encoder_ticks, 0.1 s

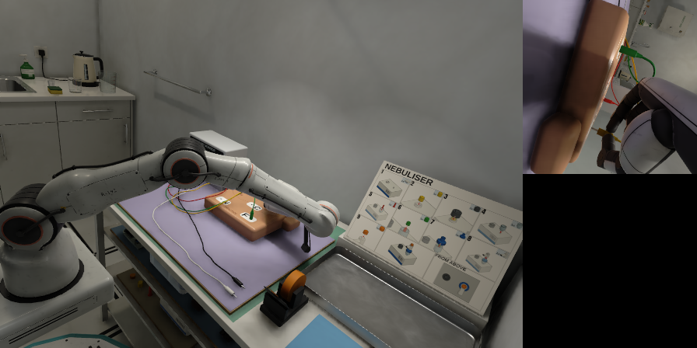R joints 37 58 58 32 119 125, 771 -198 903, 84 45 -31, -46 89 4, 0, tips 25 52 155, 26 78 157, 10 64 89, -14 60 80, -31 59 73. Torso joints 400. Base. Camera -98 -721 1424, 74 54 -39, 64 -75 16
2473,2705,2708,2417,3397,3466,0,25,52,155,26,78,157,10,64,89,-14,60,80,-31,59,73,400,0,0,2048

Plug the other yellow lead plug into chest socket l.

2472,2707,2708,2419,3393,3467,0,26,60,151,28,70,152,9,63,90,-14,61,79,-30,59,73,400,0,0,2048
